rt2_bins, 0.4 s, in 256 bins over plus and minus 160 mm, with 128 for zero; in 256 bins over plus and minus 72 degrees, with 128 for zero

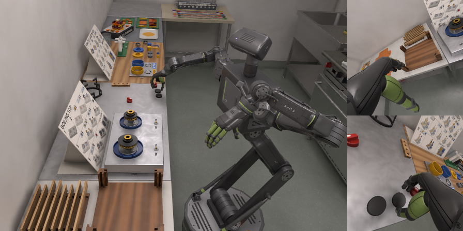R 286 -623 32, 0 0 -100, 67 -75 0, 48, tips 15 15 124, 24 79 125, 6 79 125, -10 40 66, -22 39 60. L 331 373 354, 0 0 -100, -100 0 0, 96, tips 15 12 123, 21 -106 124, 4 -106 125, -13 -107 122, -28 -104 102. Base. Camera 827 1192 1060, -29 -78 -55, -95 31 5

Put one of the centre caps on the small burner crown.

0 128 128 125 128 128 128 127 128 128 128 128 128 128 128 128 128 128 128 128 128 128 128 128 128 128 128 128 128 0 128 128 128 128 128 128 128 128 128 128 128 128 128 128 128 128 128 128
